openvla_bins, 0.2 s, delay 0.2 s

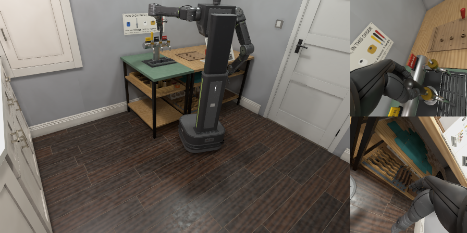R 557 -384 2208, 15 84 52, -40 -43 81, 81, tips 13 -10 103, 18 89 104, 3 90 105, -11 90 102, -24 88 86. L -149 -883 2142, -6 85 53, -8 52 -85, 20, tips 18 -22 104, 19 -55 106, 4 -54 104, -8 -34 50, -18 -34 45. Base. Camera 1515, 5 -84 -55

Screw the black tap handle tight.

128 128 128 128 128 128 255 128 128 128 128 128 128 128 128 128 128 128 128 128 128 128 128 128 128 129 129 128 12 127 128 128 128 128 128 128 128 128 128 128 128 128 128 128 128 128 128
